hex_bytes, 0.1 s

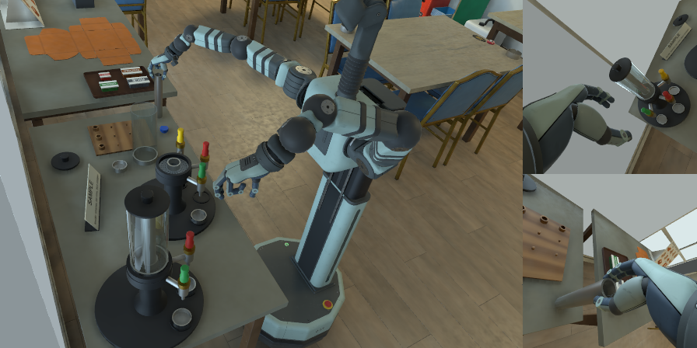R -299 984 1654, -1 100 -1, -98 0 20, 29, tips 13 20 104, 20 60 105, 5 62 105, -8 34 53. L 49 653 658, 1 100 1, 99 -1 12, 55, tips 13 -5 104, 20 -73 105, 6 -73 106, -8 -34 55. Base. Camera 1939, 10 66 74, 99 -16 0

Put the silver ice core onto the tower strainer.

8247EC77E8058027F3D3A8008008008008008008008008008008007F28008008008008008004F9800800800800800800800800800800800800800800800
